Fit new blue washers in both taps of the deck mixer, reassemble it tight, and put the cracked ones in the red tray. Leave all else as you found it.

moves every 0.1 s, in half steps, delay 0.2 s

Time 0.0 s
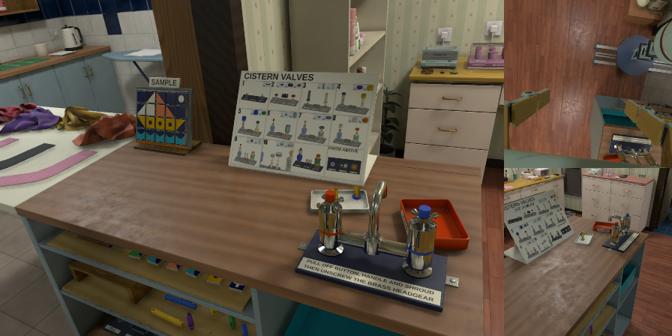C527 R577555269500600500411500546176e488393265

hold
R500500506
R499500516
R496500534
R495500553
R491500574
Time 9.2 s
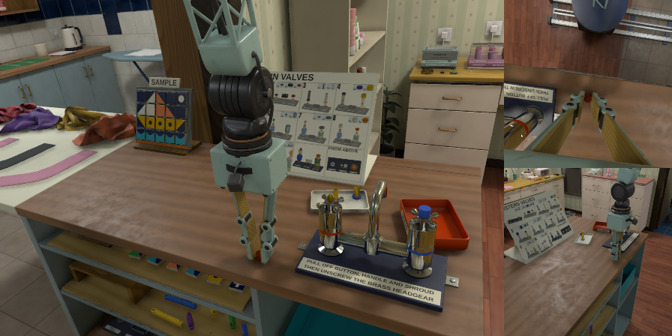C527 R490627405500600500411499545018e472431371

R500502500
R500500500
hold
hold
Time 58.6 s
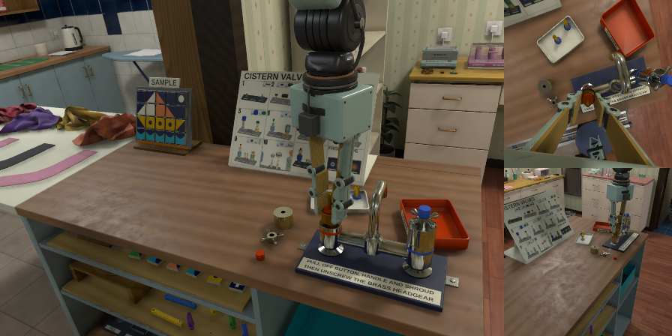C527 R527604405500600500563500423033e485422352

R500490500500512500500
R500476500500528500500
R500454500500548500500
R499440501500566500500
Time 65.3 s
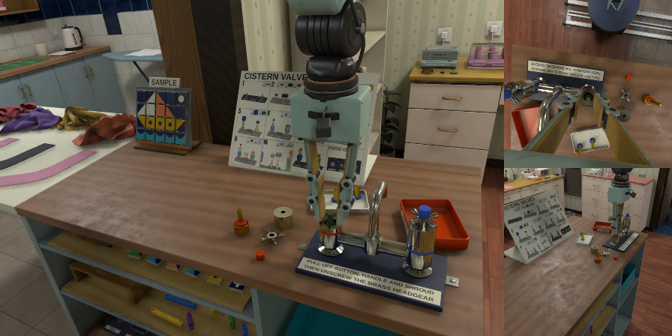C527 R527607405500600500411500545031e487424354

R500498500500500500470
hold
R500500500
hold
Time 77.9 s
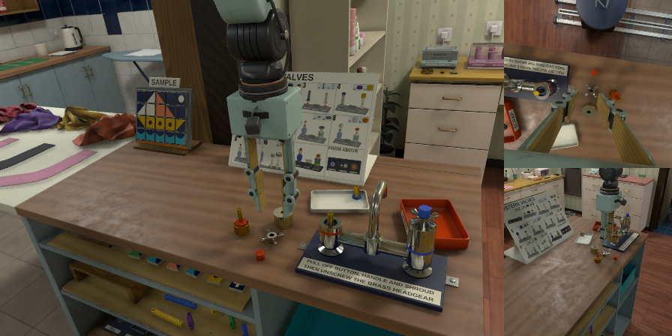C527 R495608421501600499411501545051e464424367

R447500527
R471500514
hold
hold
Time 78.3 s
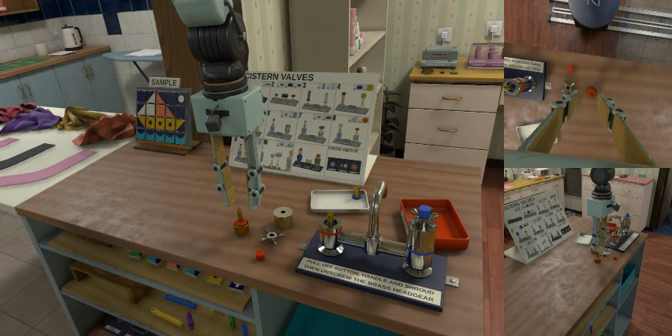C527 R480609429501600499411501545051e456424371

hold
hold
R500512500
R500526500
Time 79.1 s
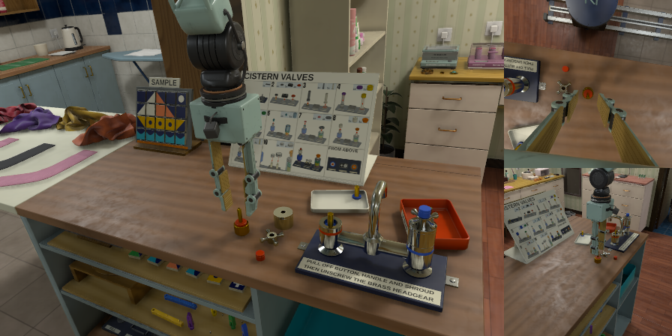C527 R480615429500600500411500545051e459429375

R500538500
R500524500
R500510500
hold
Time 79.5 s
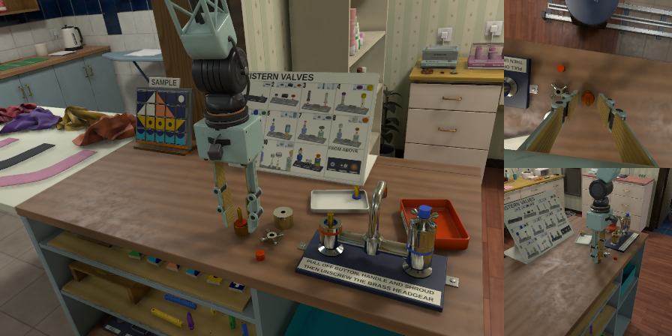C527 R480625429500600500411500545051e461435380

hold
R500498500500500500472
hold
R500500500
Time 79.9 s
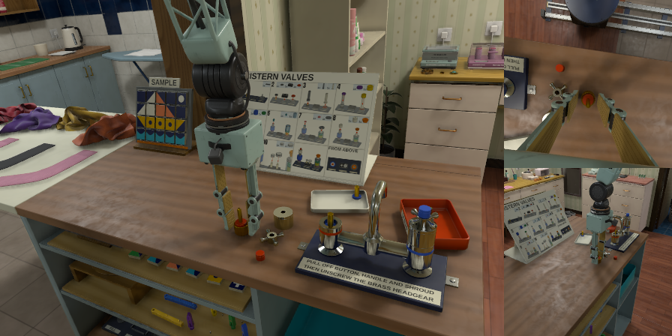C527 R480626429500600500411500545051e461435380

hold
hold
hold
hold
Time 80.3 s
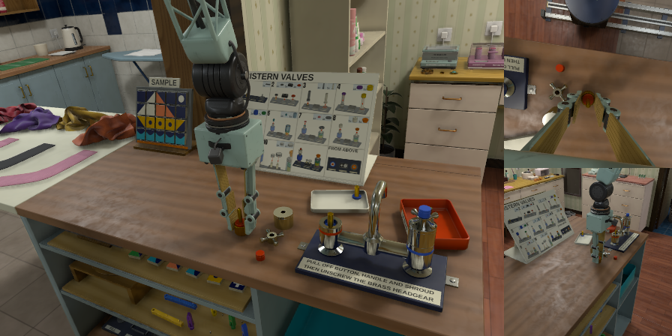C527 R480625429500600500411500545033e461435380

hold
R501488499500498500500
R504472498500492500500
R512444492500468500500
R522424488500444500500
R532416483500430500500
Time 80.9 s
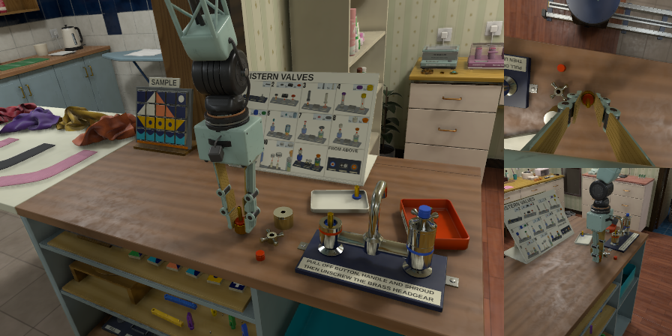C527 R480622429500600500409500541032e460431376

R540420480497426500500
R547434479497424500500
R550446476499424499500
R553460473499426499500
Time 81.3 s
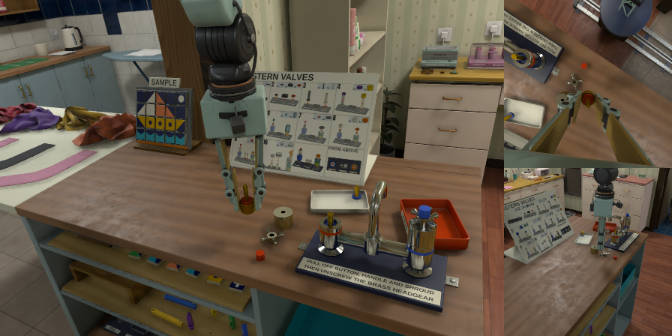C527 R488605425500600501400500491032e461420365

R553476473499426499500
R554488474499426499500
R554498474499426499500
R553498473499426499500
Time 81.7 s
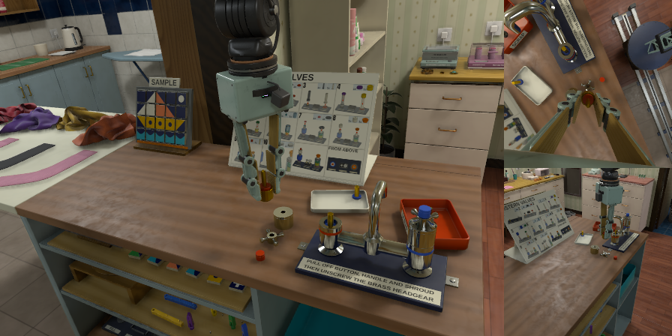C527 R498598419499600500420500440032e467417358

R553500473500426497500
R551500474501426499500
R553498473501426499500
R554500474499426499500
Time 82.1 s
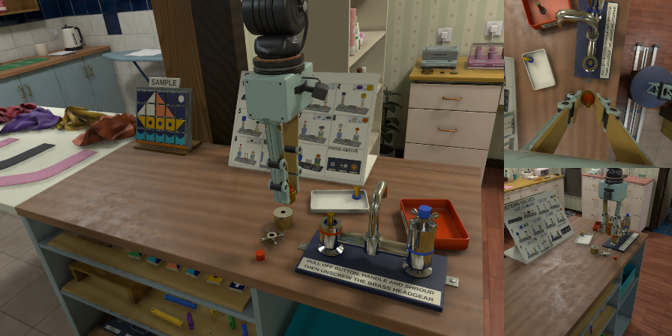C527 R509598414499600500462500408032e474417355

R551500474499426499500
R546500477499424499500
R540498477500422497500
R533500482500428497500
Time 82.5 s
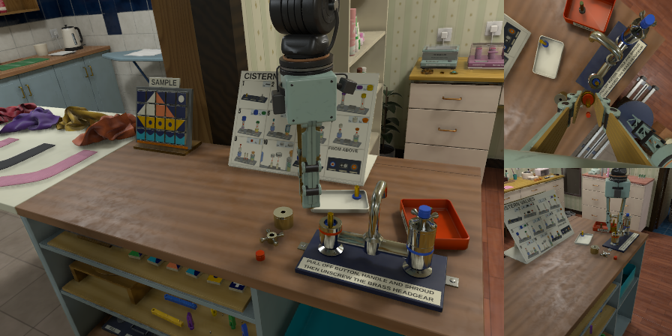C527 R520598408499600500515500401032e480418351

R525500488500440497500
R517500494500458500500
R508498497500480500500
hold
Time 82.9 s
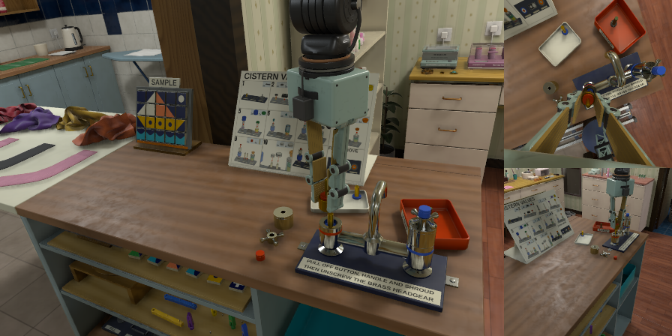C527 R527598405500600500560500420032e483419349

hold
hold
R499506501
R499514501
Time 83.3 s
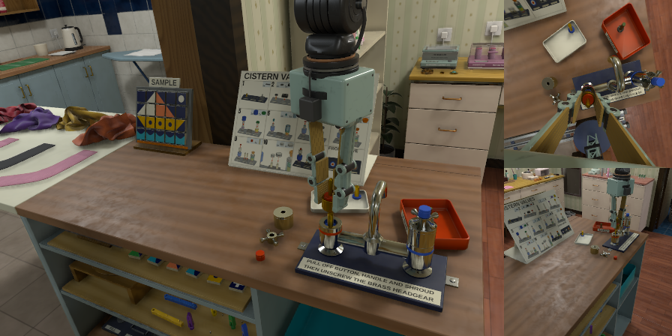C527 R527597405500600500564500423032e483419349

R500518500
R500514500
R500508500
hold
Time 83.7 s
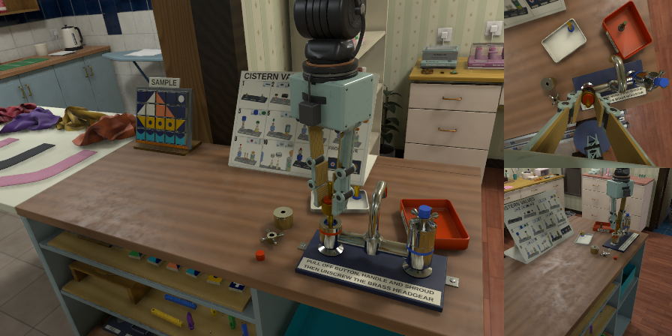C527 R527600405499600500563500423032e484420351

hold
hold
R499508499
R499516499
R500518500
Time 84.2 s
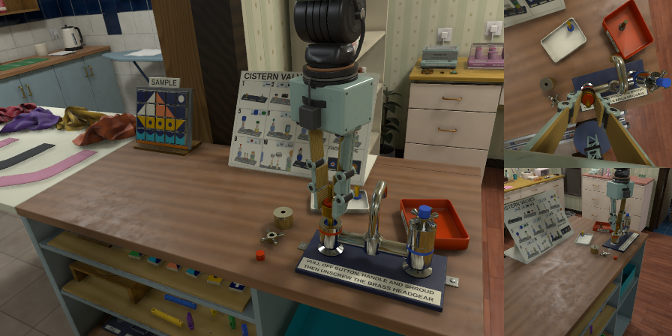C527 R527601405500600500563500423032e485421351

R500514500
R500510500
R500508500501502499500
R500504500501516499500
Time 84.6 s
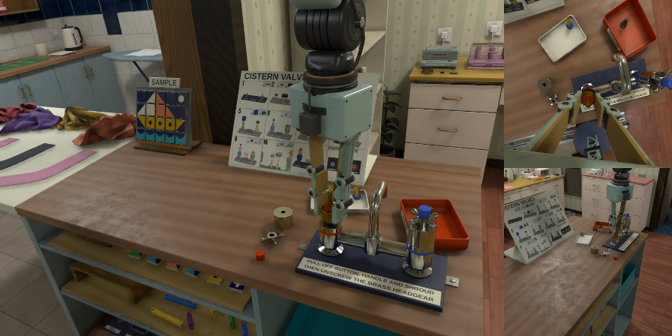C527 R527605405499600500563500423032e486423353

R500502500500536500500
R500504500500558500500
R500504500500576500500
R500502500500584500500
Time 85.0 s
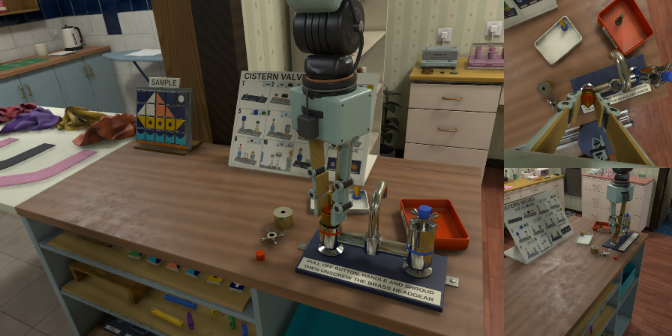C527 R527605405500600500549500413032e486423353

R500502500500586500500
R500502500500584500500
R501502499500584500500
R501502499500584500500
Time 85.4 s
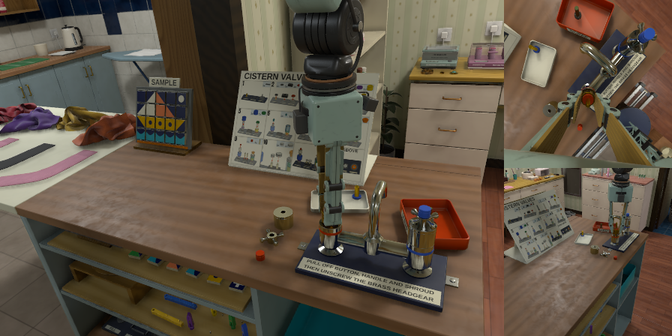C527 R527605405500600500491500400032e486423353

R501502499500586500500
R501502499500586500500
R500502497500586500500
R500502497500584500500
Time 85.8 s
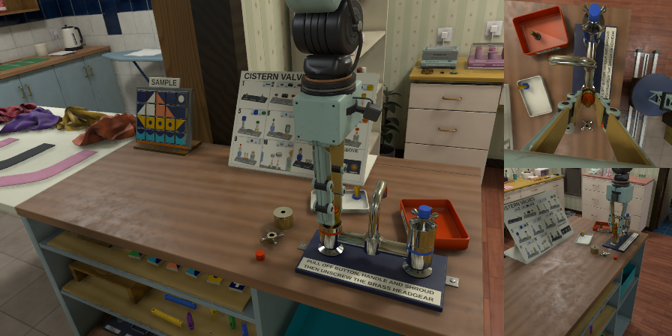C527 R527605405500600500435500424032e486423353

R500502497500586500500
R500502497501586501500
R500502497501584501500
R500502497500584500500
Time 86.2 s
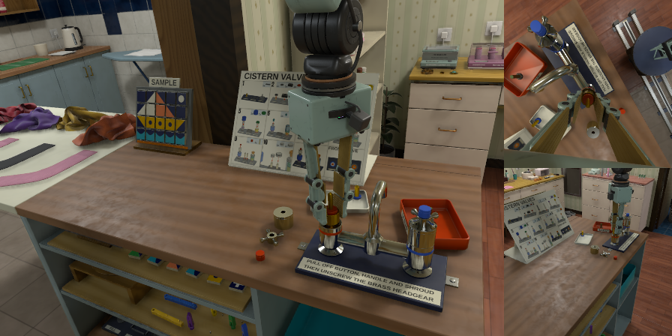C527 R527605405500600500403500476032e486423353

R500502497500586500500
R498502496500586500500
R498502496499586501500
R497502497499584501500
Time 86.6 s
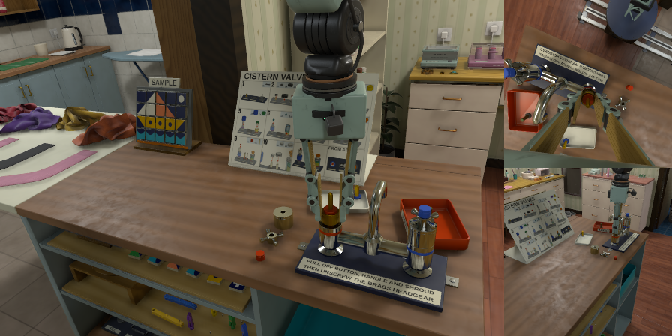C527 R527605405500600501407500537032e486423353

R497502497500584500500
R497502497500586500500
R497502497499586501500
R497502497500586503500
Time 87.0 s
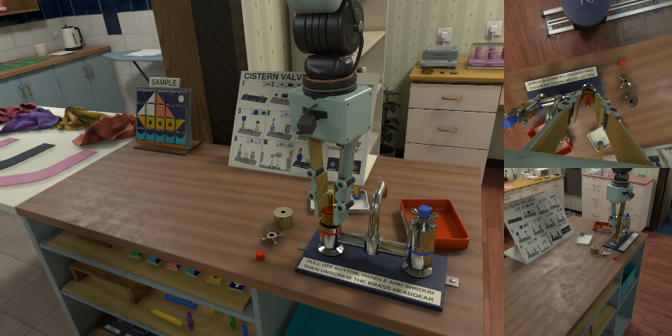C527 R528605405501600500445500583032e486423353

R497502497501586501500
R497502497501584501500
R496502499501584501500
R497502500501586501500
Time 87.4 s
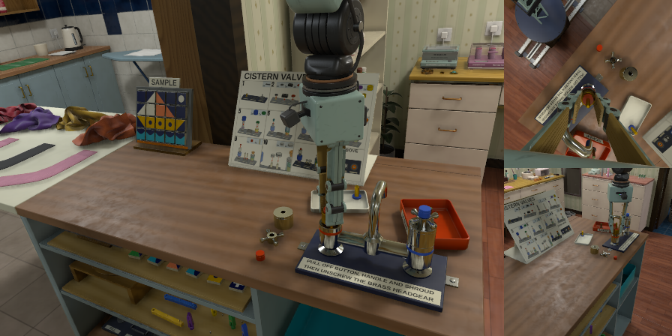C527 R528605405501600500504500600032e486423353

R497502500501586501500
R497502500501584501500
R497502500501584501500
R497500500501584501500
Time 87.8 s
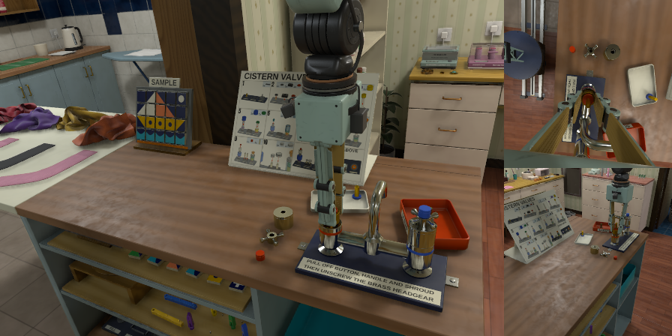C527 R528606405500600500561500579032e486423353

R497500500501586501500
R497500500501586501500
R499500501501586501500
R499500501503584500500
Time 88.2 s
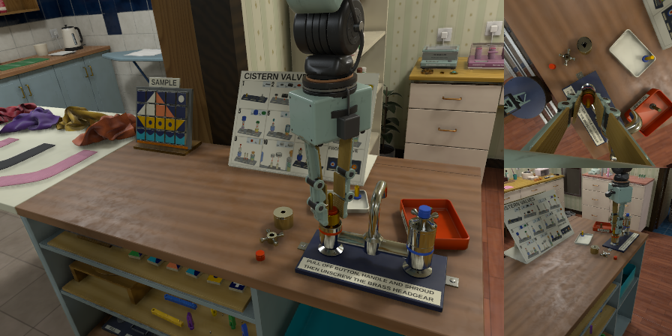C527 R527606405500600499596500529032e486423353

R499500501501582499500
R499500501501568499500
R499500501501548499500
R500500500501526499500
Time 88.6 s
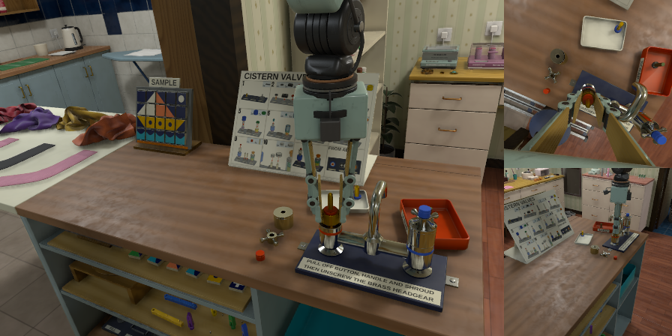C527 R527606405500600500595500470032e486423353

hold
hold
R500502500501500499513
hold
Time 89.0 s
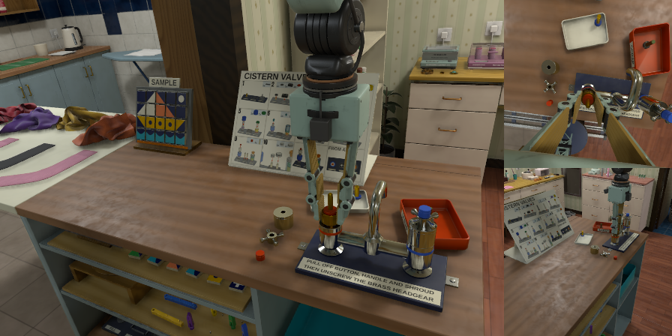C527 R527606405500600500589500455032e486423353

hold
hold
hold
hold
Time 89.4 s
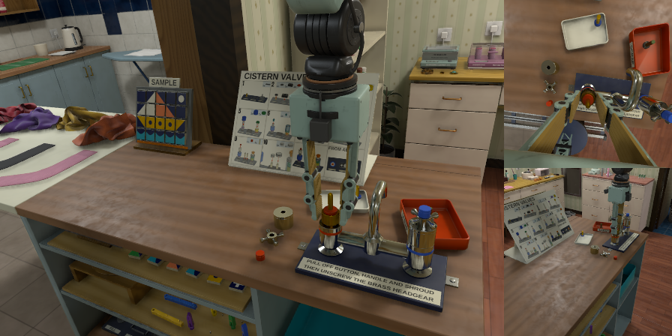C527 R527606405500600500589500455046e486423353

R500498500500496500500
R499498501500482500500
R501498501500466500500
R501500501500444500500
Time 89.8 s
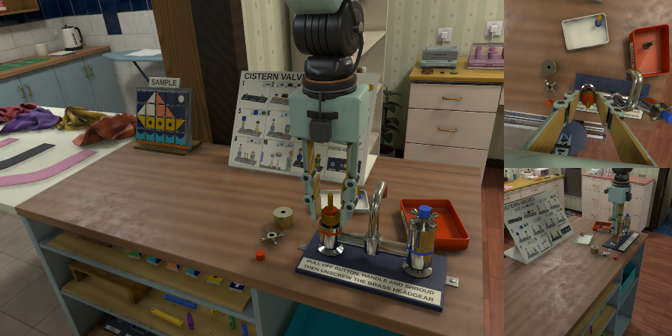C527 R527606405500600500591500459046e486423353

R500500500500426500500
R500500500500416500500
R500500500500416500500
R500500500500416500500
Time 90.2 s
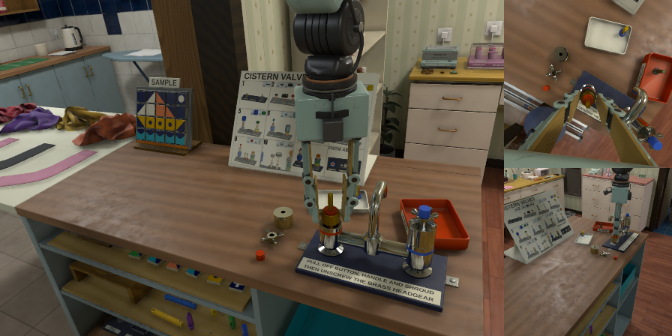C527 R527606405500600500600500508046e486423353

R500500500500414500500
R500500500500414500500
R500500500500416500500
R500500500500416500500
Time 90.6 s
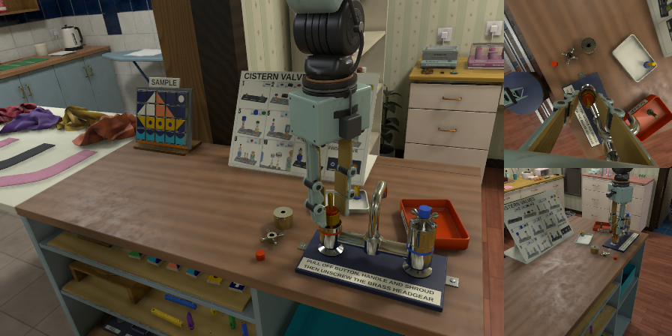C527 R527606405500600500577500564046e486423353

R500500500500416500500
R500500500500416500500
R500500500499416499500
R500500500499416499500
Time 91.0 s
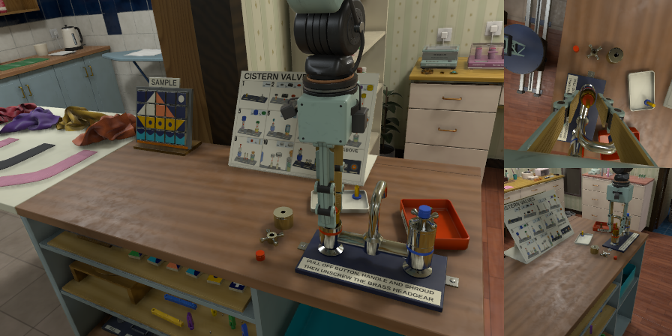C527 R527606405500600500525500597046e486423353

R500500500500416500500
R500500500500414500500
R500500500500414500500
R500500500500416500500
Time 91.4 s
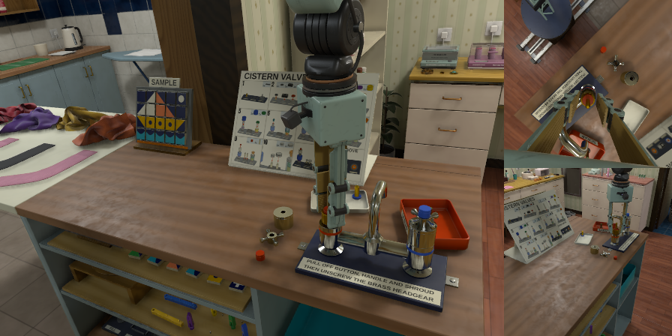C527 R527606405500600500464500593046e486423353

R500500500500416500500
R500500500500416500500
R500500500500416500500
R500500500500416500500
